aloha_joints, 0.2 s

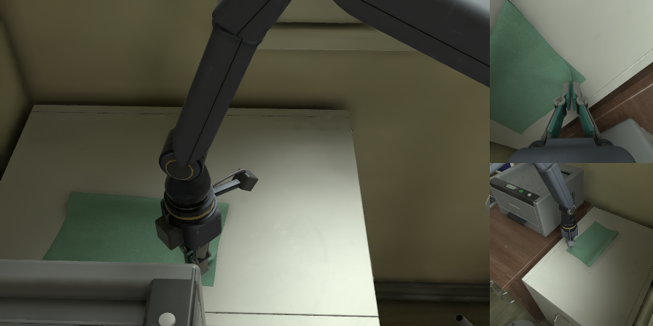R joints 22 66 5 95 -13 20 -50, 521 -132 31, 0 0 -100, -68 73 0, 2. Camera 435 347 739, 2 -70 -72, -100 -3 0
[0.380, 1.145, 0.088, 1.654, -0.226, 0.350, -0.881, 0.02]

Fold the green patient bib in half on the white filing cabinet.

[0.379, 1.144, 0.088, 1.655, -0.227, 0.349, -0.880, 0.27]
